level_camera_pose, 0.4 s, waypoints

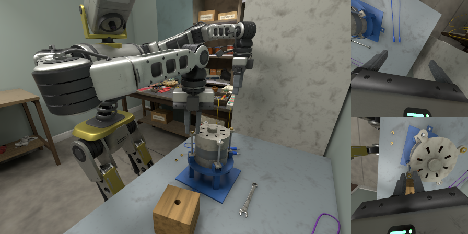R 47 238 466, 0 100 0, 99 0 -11, 19. L 252 168 694, 0 100 0, 43 0 90, 110. Base. Camera 426, -1 39 92, 100 2 0
R512559366500600500599500489019 L563542423500600500543500590110 B500500500

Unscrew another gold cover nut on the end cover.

R512559366500600500549500413019
